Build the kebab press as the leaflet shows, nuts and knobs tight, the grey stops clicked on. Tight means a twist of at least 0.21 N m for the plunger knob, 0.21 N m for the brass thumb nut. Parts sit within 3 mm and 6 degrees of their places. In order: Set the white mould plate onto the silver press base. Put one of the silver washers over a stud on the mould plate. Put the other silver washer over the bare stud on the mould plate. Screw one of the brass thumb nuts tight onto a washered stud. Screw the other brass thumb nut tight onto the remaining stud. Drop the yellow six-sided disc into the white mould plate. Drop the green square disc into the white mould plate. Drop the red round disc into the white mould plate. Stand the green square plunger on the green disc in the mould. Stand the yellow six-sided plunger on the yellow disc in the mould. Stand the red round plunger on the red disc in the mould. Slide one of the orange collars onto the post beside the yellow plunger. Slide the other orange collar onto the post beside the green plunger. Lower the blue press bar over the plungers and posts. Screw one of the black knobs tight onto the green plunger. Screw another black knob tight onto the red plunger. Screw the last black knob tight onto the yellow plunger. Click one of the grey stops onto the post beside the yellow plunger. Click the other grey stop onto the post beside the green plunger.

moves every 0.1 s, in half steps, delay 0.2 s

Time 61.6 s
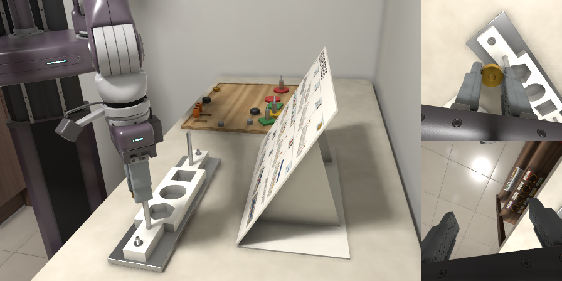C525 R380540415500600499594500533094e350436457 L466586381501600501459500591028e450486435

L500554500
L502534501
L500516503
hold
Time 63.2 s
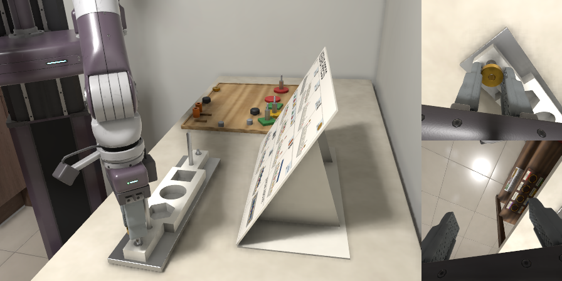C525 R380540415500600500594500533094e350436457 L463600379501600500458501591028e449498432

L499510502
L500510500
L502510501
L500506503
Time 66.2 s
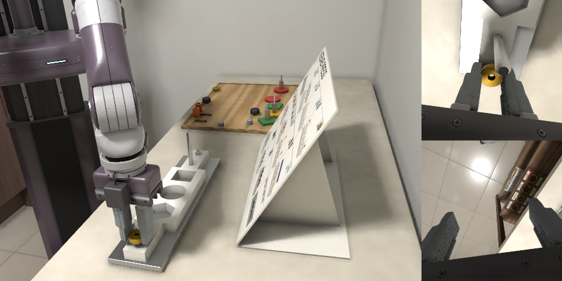C525 R380540415500600500594500533094e350436457 L464604379500600500592500461028e449502431

L500502500500606500500
L500502500499606502500
L500502500499608502500
L500502500500606500500
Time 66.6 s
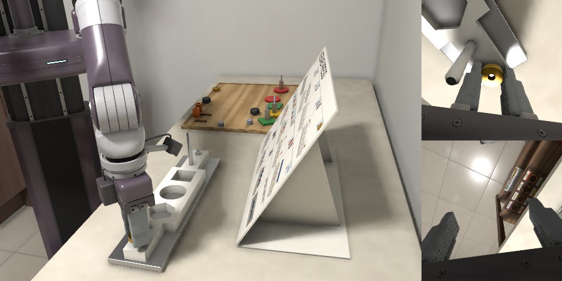C525 R380540415500600500594500533094e351436457 L464604379500600500539501408028e449502431

L500502500500606500500
L500502500500606500500
L500502500500608500500
L499502502499600502500
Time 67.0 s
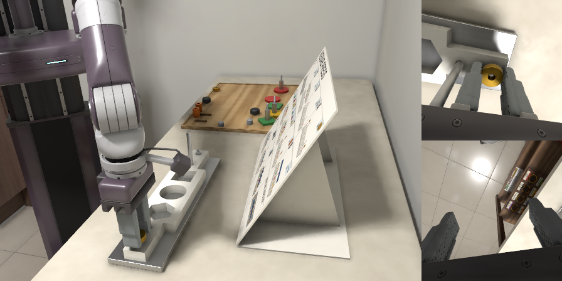C525 R380540415500600500594500533094e351436457 L464604379500600501465501406028e449503431

L499502502499564502500
L499500502500526500500
hold
hold
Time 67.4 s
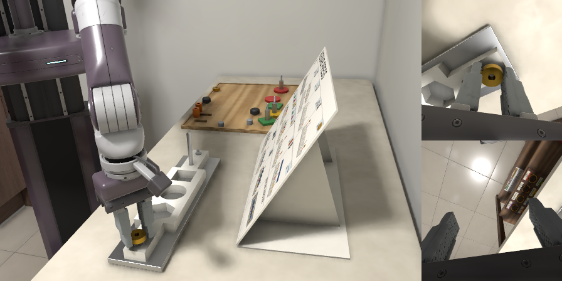C525 R380540415500600500594500533094e351436457 L464604379500600500415500447028e449502431

L499502502500500500510
L499502502500500500507
hold
L500498500
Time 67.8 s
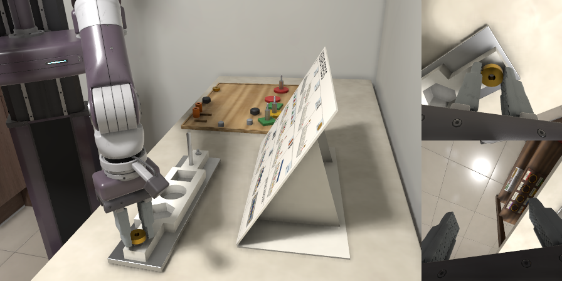C525 R380540415500600500594500533094e350436457 L464604379500600501414500449030e449502431

L499496502500492500500
L499496502500454500500
L499498502500414500500
L500498503498392499500
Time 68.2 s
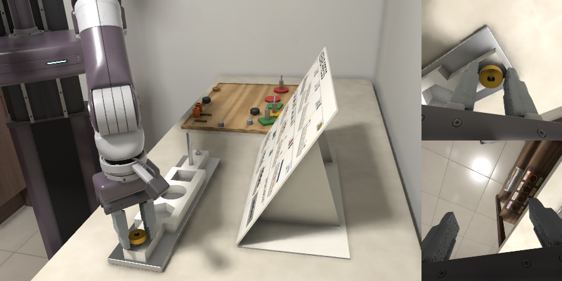C525 R380540415500600500594500533094e350436457 L464604379500600501415500447035e449503431

L500498503498388499500
L499498502500388500500
L499498502500386500500
L499498502501386498500
